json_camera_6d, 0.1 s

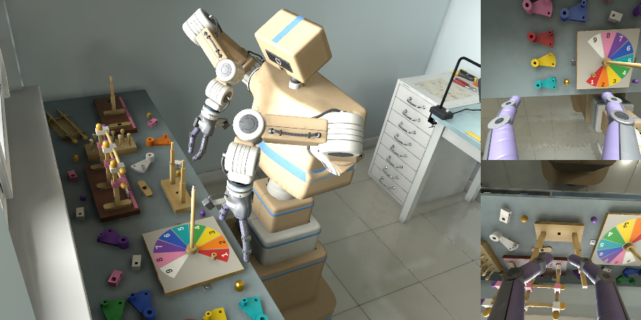R -158 -23 1489, -39 81 43, 42 57 -71, 23, tips 0 -20 146, 0 20 147. L -15 187 1098, -9 81 58, -42 -56 71, 126, tips 0 75 146, 0 -74 147. Base. Camera 1051, 9 -81 -58
{"right": {"position": [-0.158, -0.023, 1.489], "rotation": [0.820, 0.099, 0.564, 0.416, 0.573, -0.706], "gripper": 0.023, "thumb": [0.000, -0.020, 0.146], "index": [0.000, 0.020, 0.147]}, "left": {"position": [-0.015, 0.187, 1.098], "rotation": [-0.904, 0.183, -0.387, -0.419, -0.561, 0.714], "gripper": 0.126, "thumb": [0.000, 0.075, 0.146], "index": [0.000, -0.074, 0.147]}, "base": [0.000, 0.000, 0.000]}

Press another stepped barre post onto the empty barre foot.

{"right": {"position": [-0.163, 0.004, 1.452], "rotation": [0.818, 0.101, 0.566, 0.420, 0.567, -0.709], "gripper": 0.024, "thumb": [0.000, -0.021, 0.147], "index": [0.000, 0.020, 0.147]}, "left": {"position": [-0.015, 0.187, 1.098], "rotation": [-0.904, 0.183, -0.387, -0.420, -0.561, 0.714], "gripper": 0.126, "thumb": [0.000, 0.075, 0.146], "index": [0.000, -0.074, 0.147]}, "base": [0.000, 0.000, 0.000]}
